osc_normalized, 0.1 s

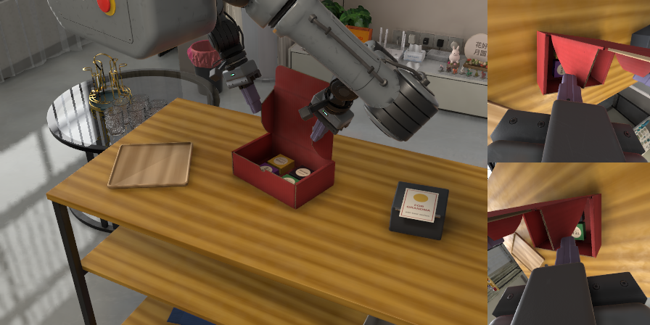R 398 -125 178, 11 46 -88, -2 -89 -46, 0. L 409 90 178, 6 -47 -88, -7 -88 47, 0. Base. Camera -628 -902 933, 59 60 -54, 69 -72 -4

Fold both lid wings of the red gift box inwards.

[-0.008, -0.096, 0.001, -0.002, 0.020, -0.036, 1.00, 0.004, 0.098, 0.002, 0.001, 0.013, 0.019, 1.00, 0.000, 0.000, 0.000]
